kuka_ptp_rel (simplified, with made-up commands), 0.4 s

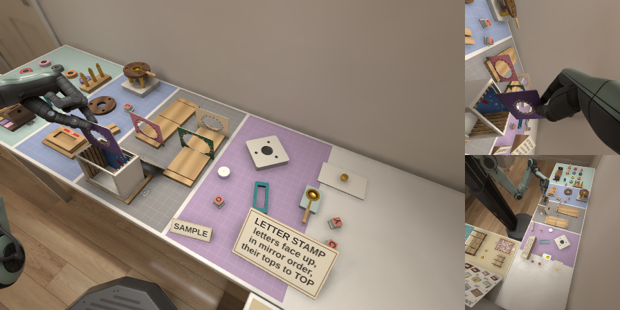R joints -31 9 135 -74 -107 -14, 472 -19 233, -7 -75 -66, 94 -27 21, 0, tips 19 49 148, 22 64 150, 8 54 76, -13 51 67. Torso joints 601. Base. Camera 155 -409 619, 61 9 -78, 21 -98 5

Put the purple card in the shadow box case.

PTP_REL {A1 -0.87, A2 -0.49, A3 -0.73, A4 -0.38, A5 -0.16, A6 1.33}
